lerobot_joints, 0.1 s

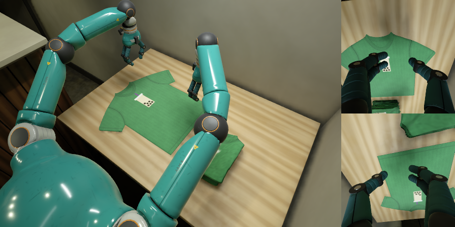R joints 139 37 -78 45 101 -105 -132, 647 -76 952, 0 0 -100, -99 14 0, 45, tips 0 -32 146, 12 31 147, -12 31 147. L joints 147 60 -106 51 -63 98 10, 651 293 963, 0 0 -100, 99 -14 0, 45, tips 0 32 145, 12 -30 146, -12 -30 146. Torso joints 295. Base. Camera 92 -351 1578, 49 39 -78, 60 -80 -2
{"right_j1.pos": 138.8, "right_j2.pos": 37.1, "right_j3.pos": -77.9, "right_j4.pos": 45.5, "right_j5.pos": 101.4, "right_j6.pos": -104.6, "right_j7.pos": -131.8, "right_grip.pos": 36, "right_thumb_x.pos": 0.0, "right_thumb_y.pos": -31.8, "right_thumb_z.pos": 145.7, "right_index_x.pos": 11.5, "right_index_y.pos": 30.7, "right_index_z.pos": 146.7, "right_middle_x.pos": -11.5, "right_middle_y.pos": 30.7, "right_middle_z.pos": 146.7, "left_j1.pos": 146.9, "left_j2.pos": 60.3, "left_j3.pos": -106.0, "left_j4.pos": 50.9, "left_j5.pos": -62.7, "left_j6.pos": 98.3, "left_j7.pos": 10.2, "left_grip.pos": 36, "left_thumb_x.pos": 0.0, "left_thumb_y.pos": 31.8, "left_thumb_z.pos": 145.3, "left_index_x.pos": 11.5, "left_index_y.pos": -30.3, "left_index_z.pos": 146.4, "left_middle_x.pos": -11.5, "left_middle_y.pos": -30.3, "left_middle_z.pos": 146.4, "t1.pos": 294.6, "forward.pos": 0.0, "left.pos": 0.0, "turn_left.pos": 0.0}

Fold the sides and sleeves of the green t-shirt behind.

{"right_j1.pos": 138.0, "right_j2.pos": 36.3, "right_j3.pos": -77.8, "right_j4.pos": 44.1, "right_j5.pos": 100.6, "right_j6.pos": -104.0, "right_j7.pos": -137.3, "right_grip.pos": 36, "right_thumb_x.pos": 0.0, "right_thumb_y.pos": -31.8, "right_thumb_z.pos": 145.8, "right_index_x.pos": 11.5, "right_index_y.pos": 30.9, "right_index_z.pos": 146.7, "right_middle_x.pos": -11.5, "right_middle_y.pos": 30.9, "right_middle_z.pos": 146.7, "left_j1.pos": 145.9, "left_j2.pos": 61.2, "left_j3.pos": -106.4, "left_j4.pos": 52.9, "left_j5.pos": -63.1, "left_j6.pos": 95.8, "left_j7.pos": 15.3, "left_grip.pos": 36, "left_thumb_x.pos": 0.0, "left_thumb_y.pos": 32.0, "left_thumb_z.pos": 145.4, "left_index_x.pos": 11.5, "left_index_y.pos": -30.6, "left_index_z.pos": 146.4, "left_middle_x.pos": -11.5, "left_middle_y.pos": -30.6, "left_middle_z.pos": 146.4, "t1.pos": 294.6, "forward.pos": 0.0, "left.pos": 0.0, "turn_left.pos": 0.0}
